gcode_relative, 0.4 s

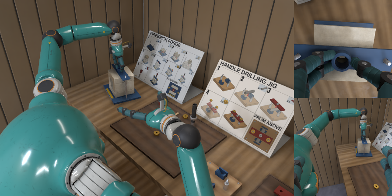R 301 -92 362, 1 99 -14, 100 -2 -1, 126, tips 0 -75 146, 12 74 147, -12 74 147. L 511 492 163, 10 0 -99, -14 -99 -2, 23, tips 0 20 144, 12 -20 146, -12 -20 146. Base. Camera -75 -728 895, 43 70 -57, 85 -53 0

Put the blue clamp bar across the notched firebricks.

T2 G91 G1 X0.5 Y-0.3 Z-4.7 A0.0 B0.0 C0.0 S29.9
T2 M100 (thumb) 0.0 30.8 13.4
T2 M100 (index) 0.0 -25.9 9.7
T2 M100 (middle) 0.0 -26.9 9.7
